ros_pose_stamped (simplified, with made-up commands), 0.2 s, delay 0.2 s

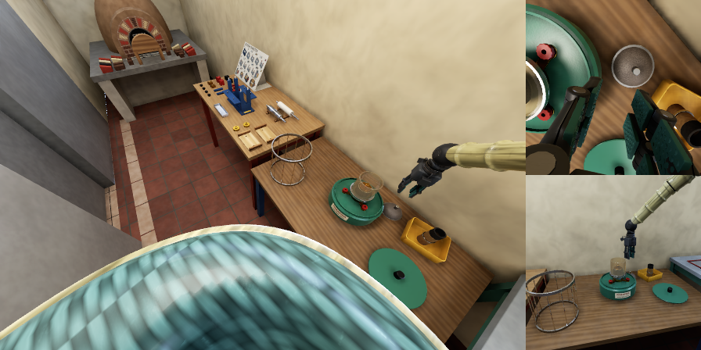R 886 -166 927, -1 0 -100, 15 -99 0, 37. Base. Camera 105 49 1621, 46 40 -79, 66 -75 0
pose: {position: {x: 0.8860, y: -0.1657, z: 0.9267}, orientation: {x: 0.997, y: 0.077, z: -0.003, w: 0.000}}
gripper: {position: 0.0371}
base: {forward: 0.0000, left: 0.0000, turn_left: 0.000}

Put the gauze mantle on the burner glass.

pose: {position: {x: 0.9142, y: -0.2061, z: 0.8519}, orientation: {x: 0.997, y: 0.077, z: -0.003, w: 0.000}}
gripper: {position: 0.0401}
